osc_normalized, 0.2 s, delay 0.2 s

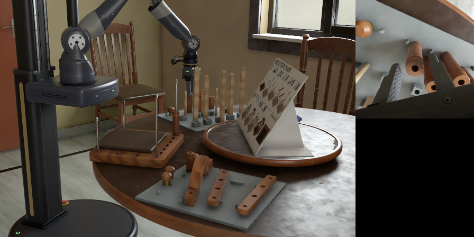R 433 320 98, 0 0 -100, -16 99 0, 41. Base. Camera 1184 -1518 535, -39 88 -27, 91 40 1

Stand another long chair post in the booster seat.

[-0.003, 0.000, -0.010, 0.000, 0.000, 0.000, 0.25, 0.000, 0.000, 0.000]
